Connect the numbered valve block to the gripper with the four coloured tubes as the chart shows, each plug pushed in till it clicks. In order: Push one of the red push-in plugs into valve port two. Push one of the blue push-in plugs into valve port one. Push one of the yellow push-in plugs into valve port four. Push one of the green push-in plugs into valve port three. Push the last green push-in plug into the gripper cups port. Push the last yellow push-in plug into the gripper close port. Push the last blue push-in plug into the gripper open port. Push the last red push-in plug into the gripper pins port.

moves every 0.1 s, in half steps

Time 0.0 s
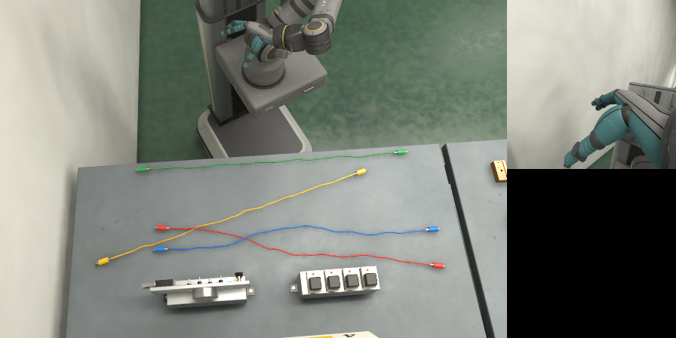C568 R488747432430567478445468577081t513490603i518589604m503590605e553751496

R499500498
Rm500499500
Ri498500500m500484499
Ri496500500m500463488
Ri496500500m501453468
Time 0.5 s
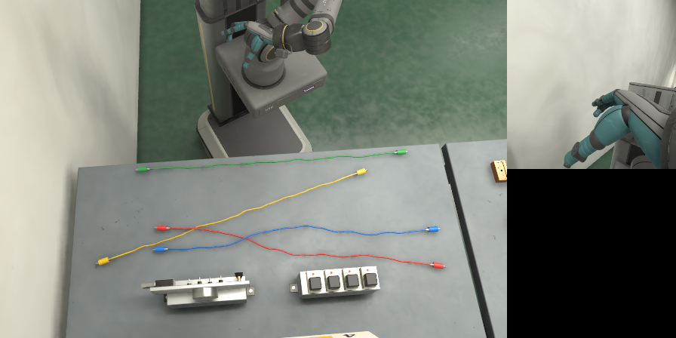C568 R488747432430567478445468577073t513490603i515589604m503561599e553751496

Ri497500500m502466463
hold
hold
Rm500499494
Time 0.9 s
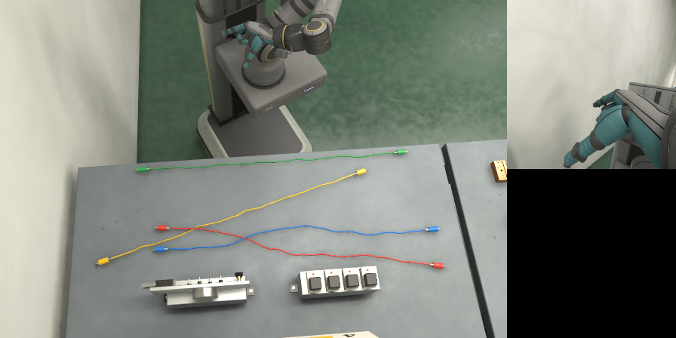C568 R488747432430567478445468577061t513490603i513589604m505537566e553751496

hold
R499494498
R500482497e500482500
R499464498e500464500
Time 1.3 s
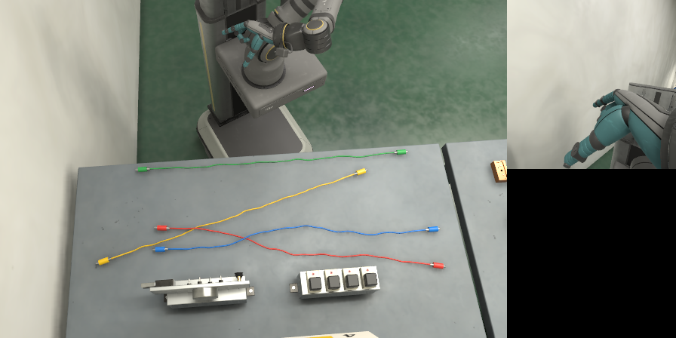C568 R488745432430567478445468577061t513489603i513589604m505536563e553750496

R498446497e499448498
R498436497e499442498
R498436497e499442498
R499440498e499444498
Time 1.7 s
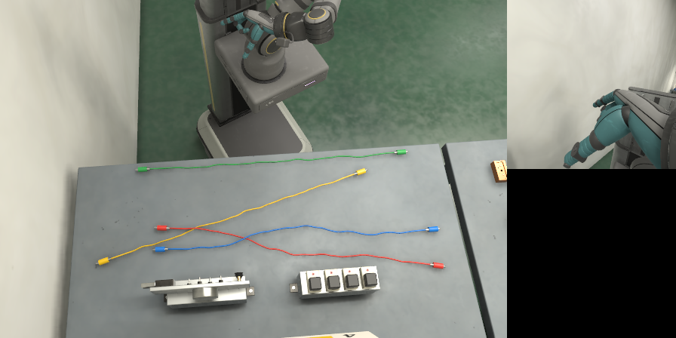C568 R488736432430567478445468577061t513489603i513589604m505536563e553742496

R499444498e500446500
R500446497e500446500
R500448497e500446500
R500458497e502448503
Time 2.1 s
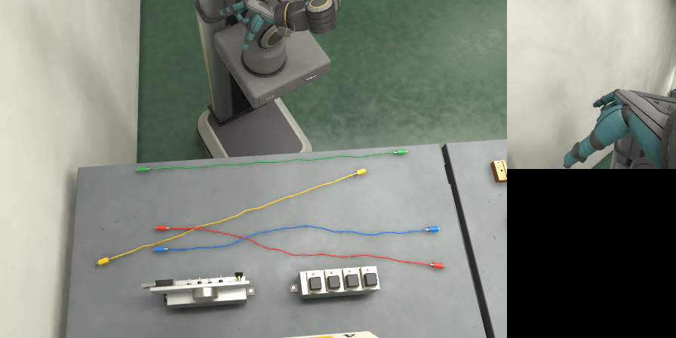C568 R488727432430567478445468577061t513489603i513589604m505536563e553733496

R499472498
hold
hold
hold
hold
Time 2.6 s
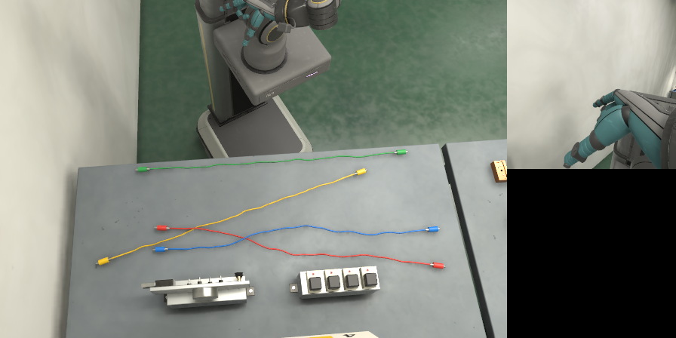C568 R488725432430567478445468577061t513489603i513589604m505536563e553729496

hold
R498500494
R496506488502494496500
R490514473505482489500e494492502
R484526453508466480500e488486504
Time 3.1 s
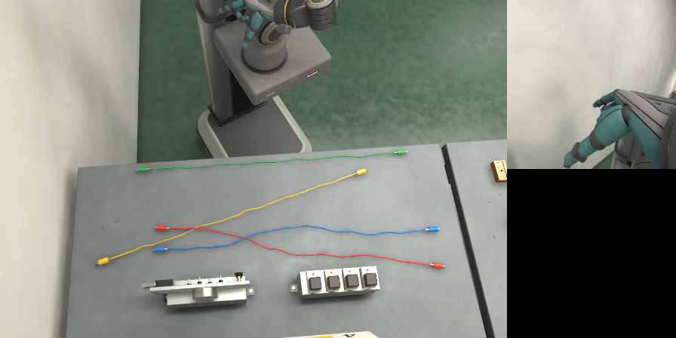C568 R487725431432569476442468575061t513489603i513589604m505536563e553728496

R479538429512448472500e481480504
R482548405512432465500e469474505
R491556381511414460500e460468506
R509560358504398458500e447460506
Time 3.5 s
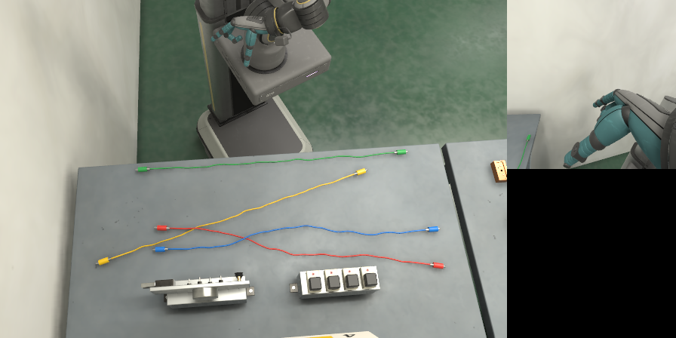C568 R485733417456581462416477549061t513489603i513589604m505536563e549724496

R542560338494382453500e430450508
R585556319479370446500e406440503
R631544308464366440500e381432491
R661530312449376436500e366430468
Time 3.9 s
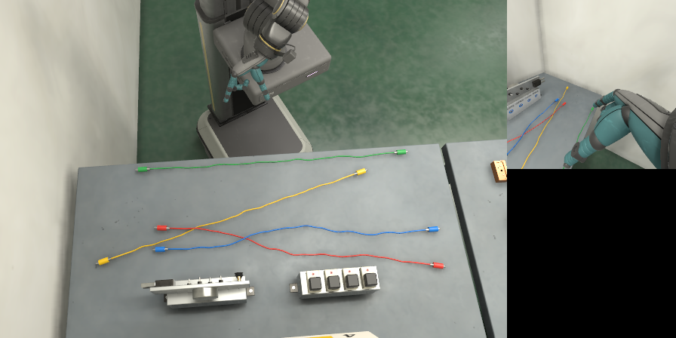C568 R495742393504585447400501494061t513489603i513589604m505536563e535715496

R663518325440398437500e363436443
R641518343439428442500e376446416
R606536359445460453500e395460393
R567568376456492470500
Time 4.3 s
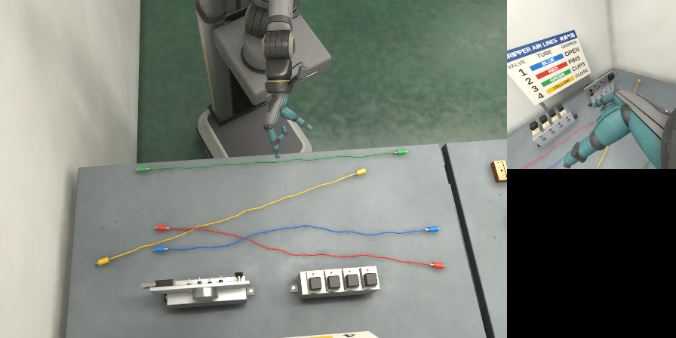C568 R524745363564552443426521436061t513489603i513589604m505536563e515705485

R532604396472516488500
R510634424487530506500
R494650453502538520500e494510381
R480654480513540532500e510516397
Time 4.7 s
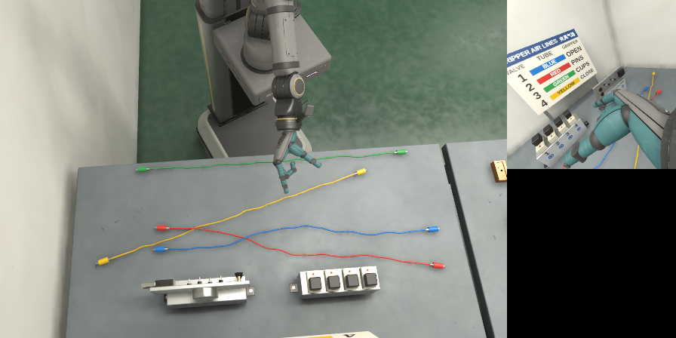C568 R528763348558543431420516442061t513489603i513589604m505536563e509704465

R474646501519538538500
R473628514523532540500
R475592520519524533500
R483560517513516522500
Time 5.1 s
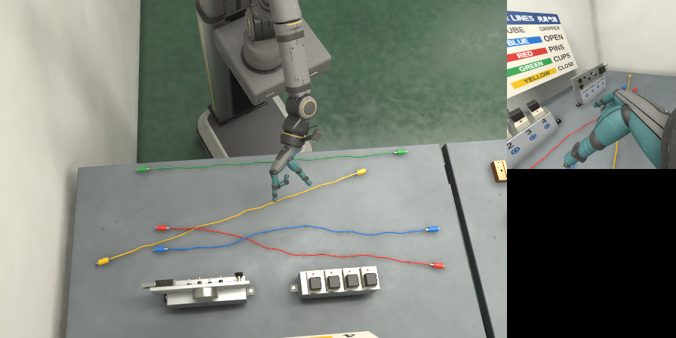C568 R523784349535560428409504459061t513489603i513589604m505536563e513707452

hold
hold
hold
hold
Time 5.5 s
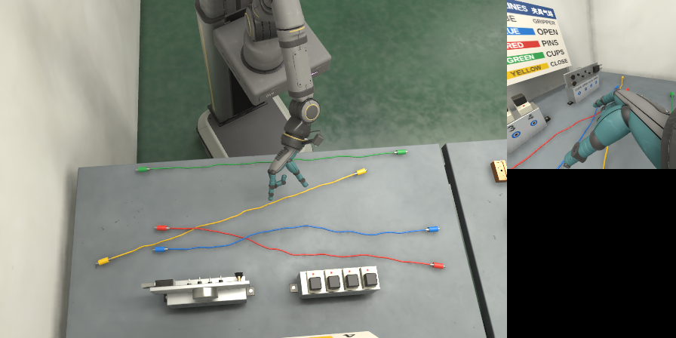C568 R522788350529564429407500462061t513489603i513589604m505536563e514708450

hold
B502502497
B509509488
B520518475
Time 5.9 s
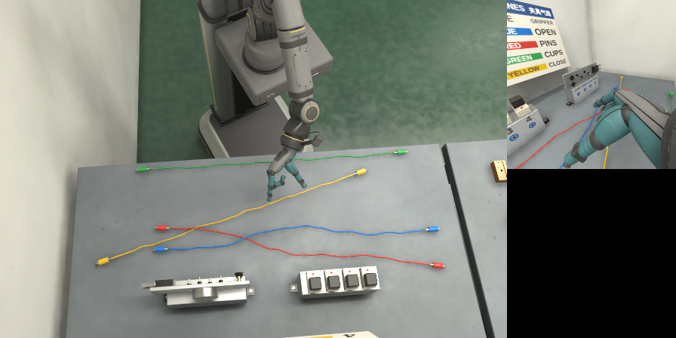C568 R521788349527564428406500465061t513489603i513589604m505536563e516708450

R505502497501500502500 B530527462
B537534453
B543539446
B546541442
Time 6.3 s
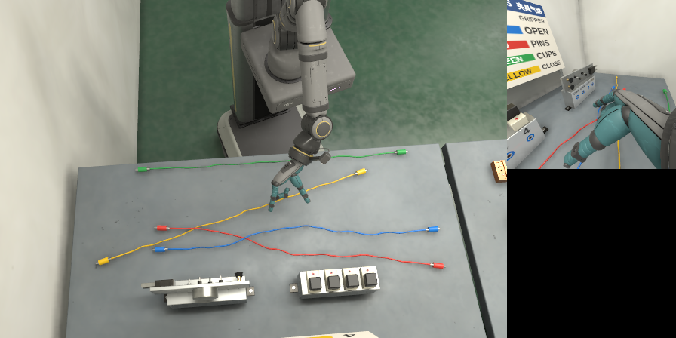C568 R522788339516564425402500479061t513489603i513589604m505536563e530708441

B546541441
B543538445
B538534451
B531527461
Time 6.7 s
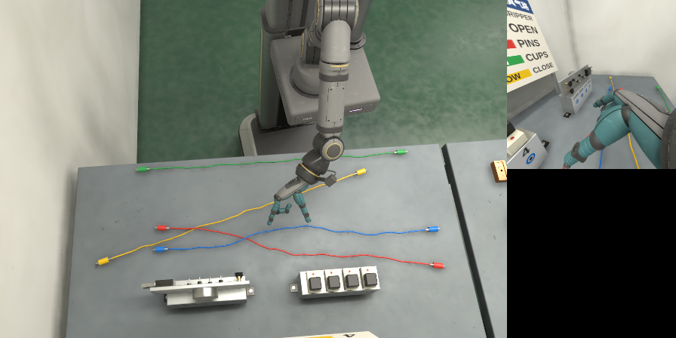C568 R522788329504564424400500494061t513489603i513589604m505536563e545708428

B521519473
B510510486
hold
hold
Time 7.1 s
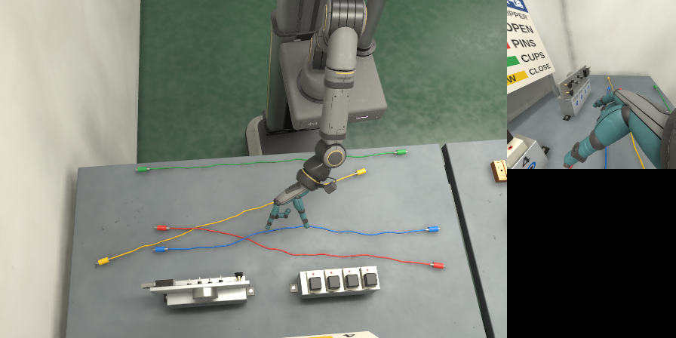C568 R521788327502564423400500498061t513489603i513589604m505536563e549708423

hold
hold
R523506511497486502500t500504501i500497501
R548510522494468502500t500509501i500491501
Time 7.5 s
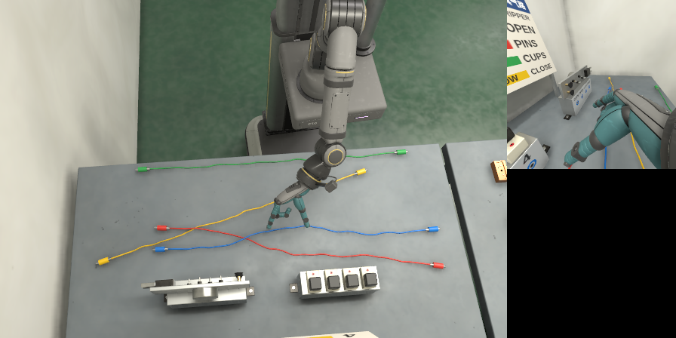C568 R522788328504564423400499494058t513492604i513587605m505536563e549708424

R575518530490452503500t500512501i500489501
R594522529490440503500t500513500i500487500
R604526512488434504500t500512500i500488500
R611528494490430503500t500512500i500487500
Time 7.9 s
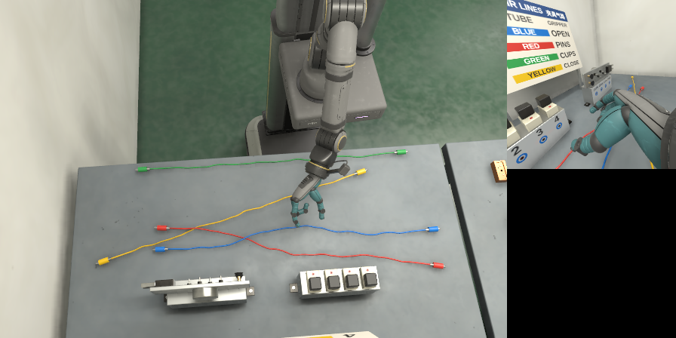C568 R538792331527559424407495463034t513507605i513570605m505536563e550707428

R620528489491428501500t500504500i500497500
R628528490493428500500t501514499i501488499m500500498
R636528501496430501500t500502500i500496500m500500499
R641528508498434501500t500502500
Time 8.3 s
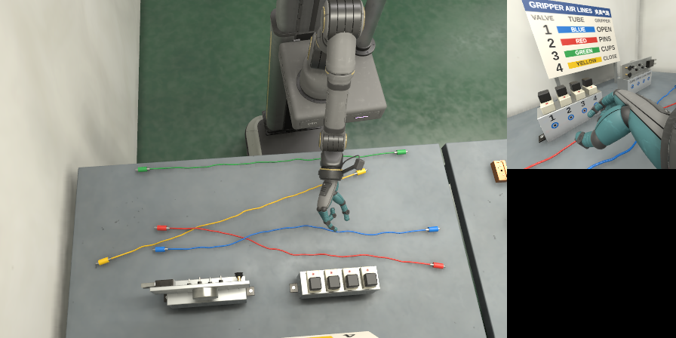C568 R559796331554557438428493431020t513516604i513561605m505536562e549708423

R641528495504438502500t500506499i500493499
R638526470506442501500t501518496i502482496m500500498
R634524444508446501500t499500500i500502500m500500501
R634524426508448501500t499494501
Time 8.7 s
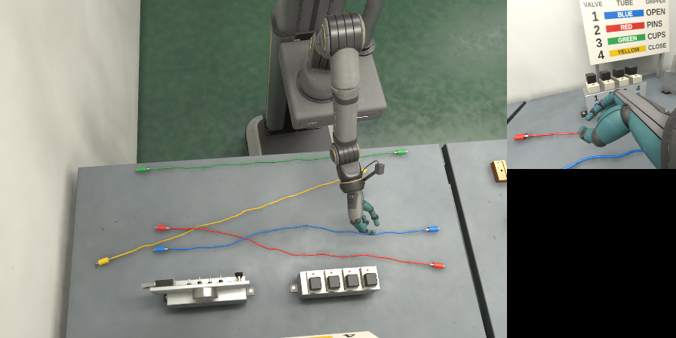C568 R582801327570559460453495412010t513523603i514555604m505536561e549712415

R633524418508450501500
R633526415507450503500
R628530418507452503500
R618536424507458503500
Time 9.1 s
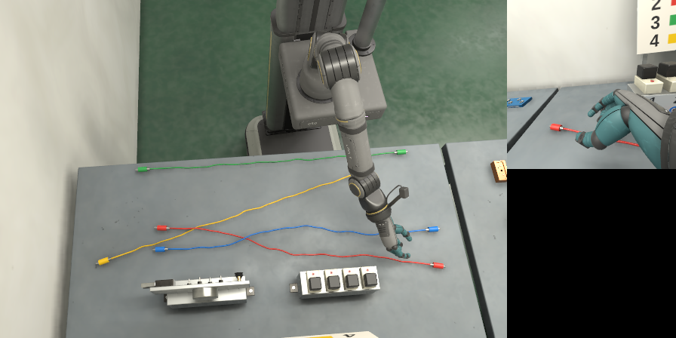C568 R605806315577562484480499402020t512517604i513562605m505536562e548722401

R589544442504472502500
R558550464
R530538484500494500500
R513522494
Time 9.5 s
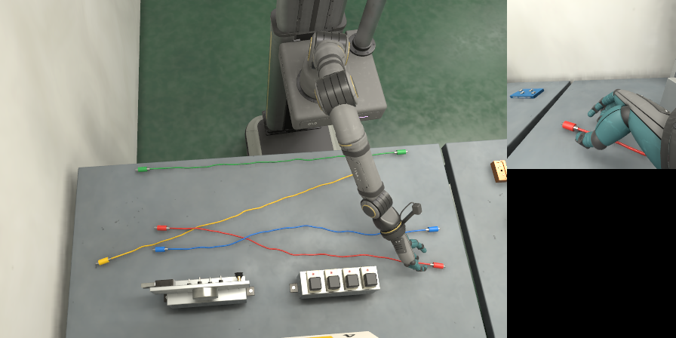C568 R614813310577563492489500401020t512517604i513562605m505536563e548734391

hold
hold
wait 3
R499498498
R498498497
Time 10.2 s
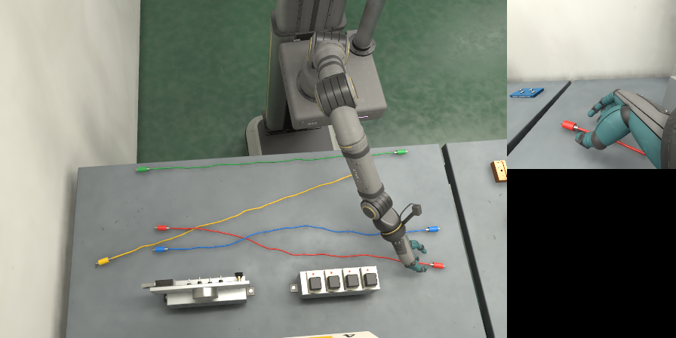C568 R614813310578563492490500401020t512517604i513562605m505536563e548735391

hold
hold
hold
R515506497500502500500t500502500i499499500
R533514494499506498500t501503500i500498500
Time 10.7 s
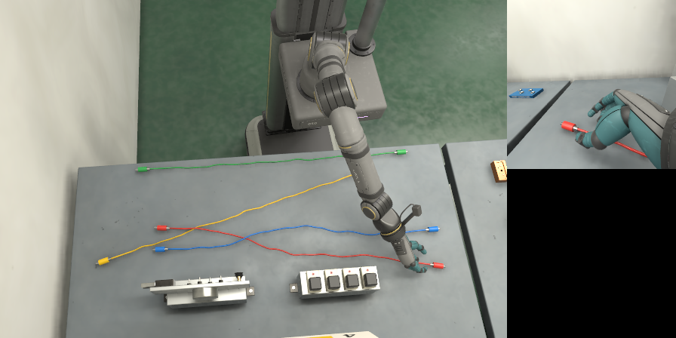C568 R615813309578563492489500401020t512517604i513562605m505536563e548736390

R546524492499508498500t501510499i501492499m500500498
R546528492500508500500t500504500i500497500m500501500
R536528492t500503500i499497500
R525524494t500502501i499498501m500500501
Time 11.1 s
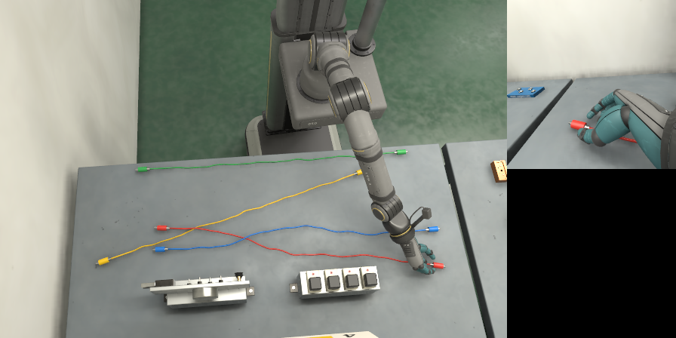C568 R622817308577562489486500401012t513523604i513558605m505537562e557738389

R513516498t500503500i500497500
Rt500504500i500495500
Rt499505500i500495500
R500500500t500504500i500496500
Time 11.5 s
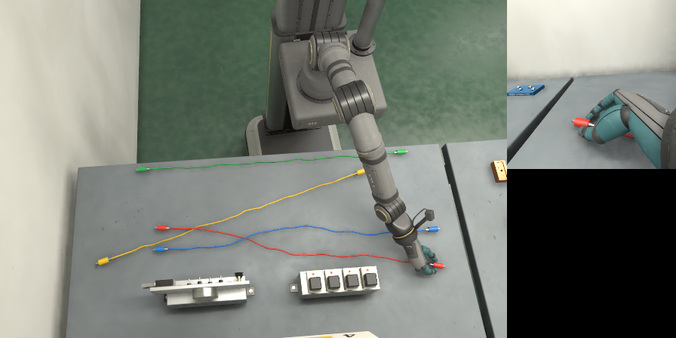C568 R624820308577562489485500401006t513527605i513553605m505537562e559740388

Rt500504500i501495500
R500498500t501506498i501493498m500500499
R498482504t501514495i502486495m500500497
R499464508t502520491i503481491
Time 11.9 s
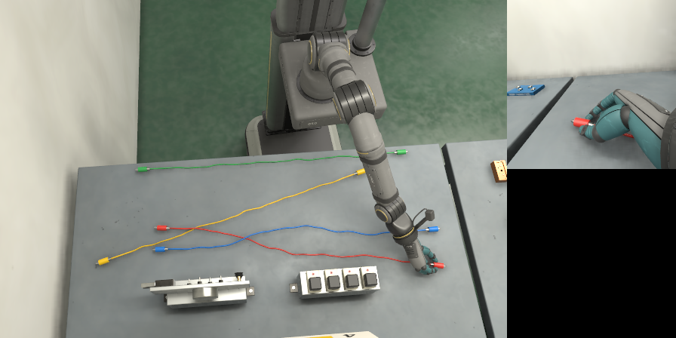C568 R624819308577563489485500401003t513528605i513551606m505537562e559739389

R496444522t502519492i503482492m500500497
R496434535t502520492i503481492m500500497
R495434538
R497444534m500500497
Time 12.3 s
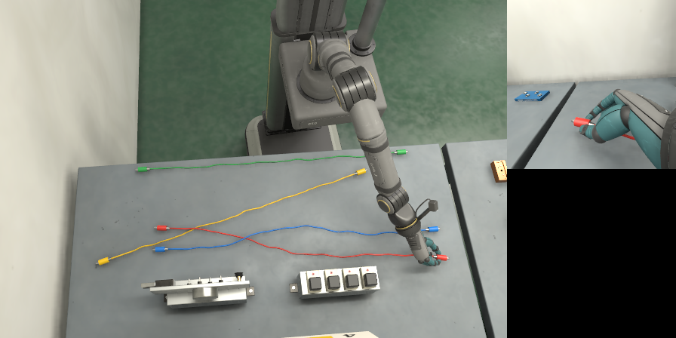C568 R623810312577562488485500401002t513529604i513551605m505537558e558731394

R497464524
hold
Rm500500498
R500496500
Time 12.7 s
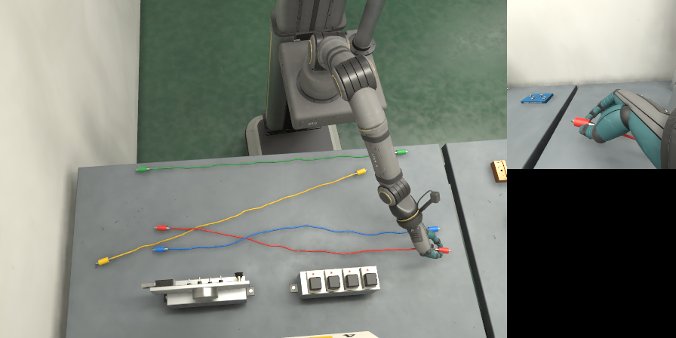C568 R623805315577562488485500401002t513529604i513551605m505537556e557727397

hold
Rm500501498
R482498506499508498500
R452498515496522498500
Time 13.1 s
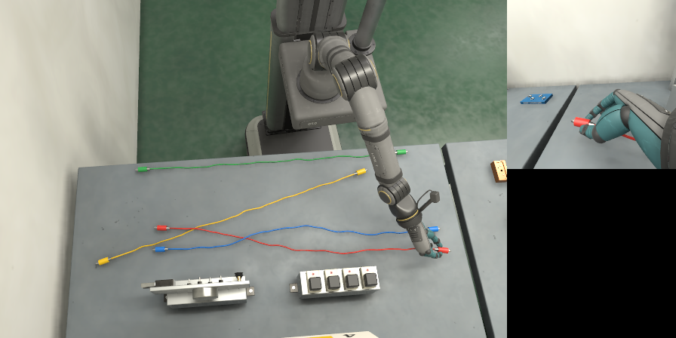C568 R622805315577562487483500401003t513529604i513551605m505538553e557727397

R414496524493538497500
R381492533489552498500
R360492538489560498500
R350492541489566498500
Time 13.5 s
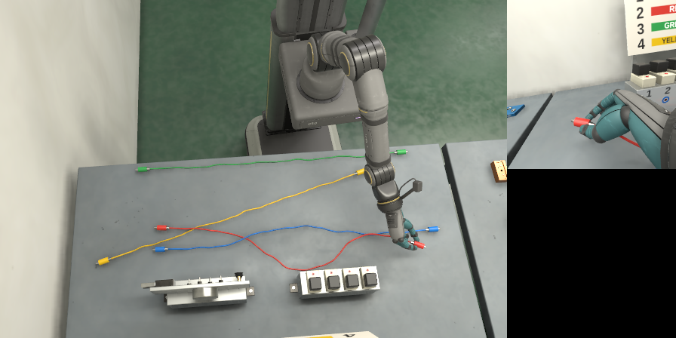C568 R604804320572559464458496410003t513529604i513551605m505538553e561719405

R351494540489568498500
R356496536492570499500
R370496528494570499500
R388498516499572498500
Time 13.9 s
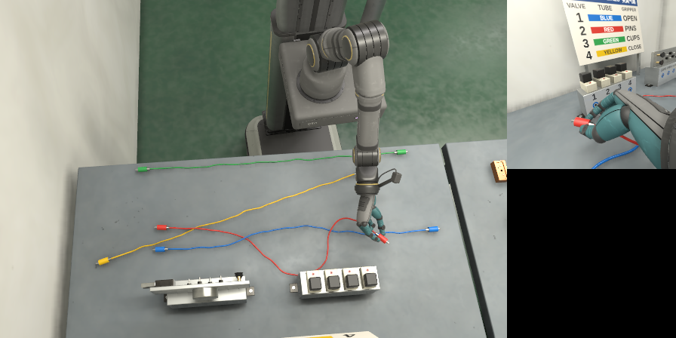C568 R581803324553556437427493432003t513529604i513551605m505538553e562715412

R406500506504572499500
R422502497510572497500
R433504492512570496500
R439506487514570495500
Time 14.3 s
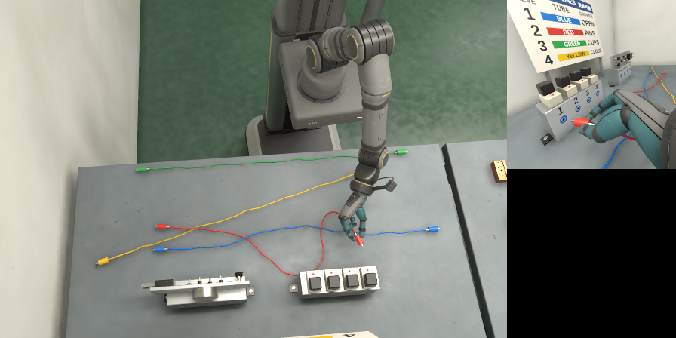C568 R567803323527559423407496465003t513529604i513551605m505538553e564715413

R445512478514566495500
R454522464512558496500
R469532453510542497500
R484536447506524498500
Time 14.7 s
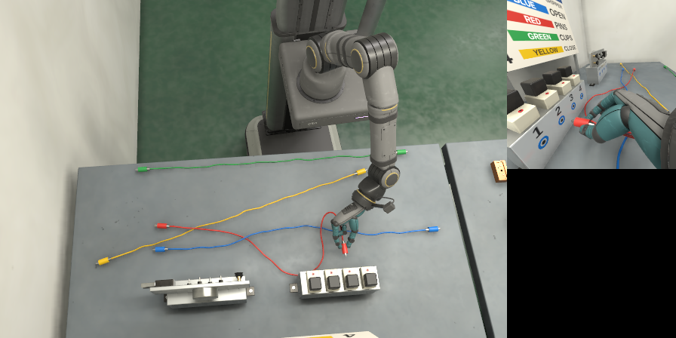C568 R560807317504563423400499494003t513529604i513551605m505538553e567720407

R493530456
R497518472
hold
hold
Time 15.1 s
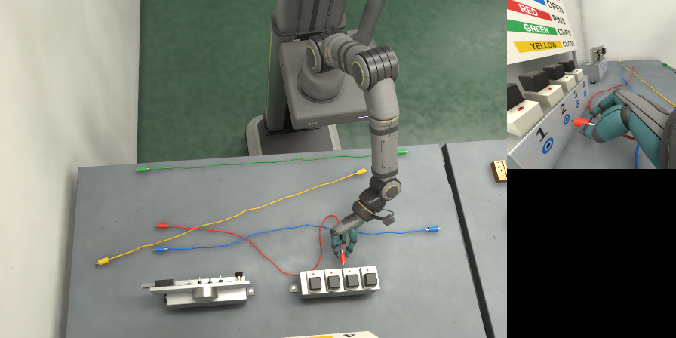C568 R559810313502564423400500497003t513529604i513551605m505538553e568725402

hold
Rt503520492
hold
hold
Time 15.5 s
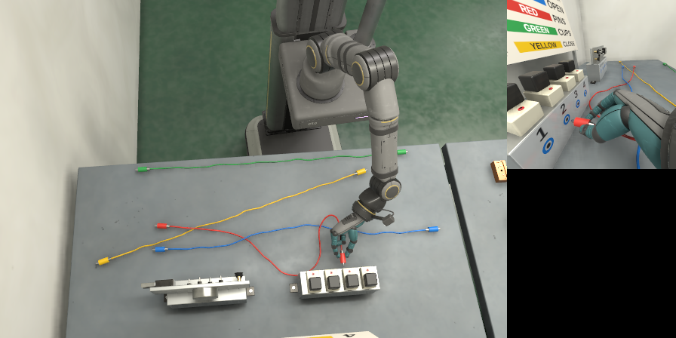C568 R559810313502564423400500497003t513529604i513551605m505538553e569725402

hold
hold
hold
hold
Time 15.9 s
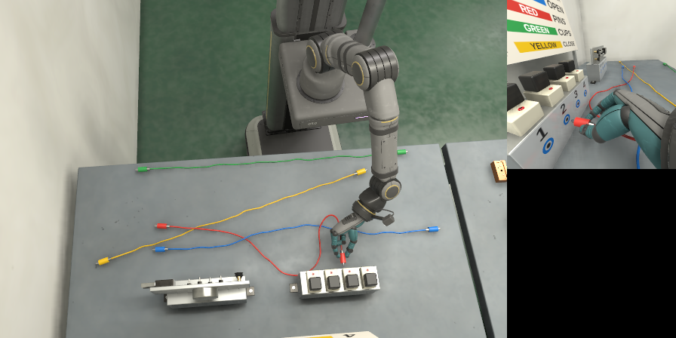C568 R559810313502564423400500497003t513529604i513551605m505538553e569725402

R500500493
R498502487497500500500
R498502484
R498500484
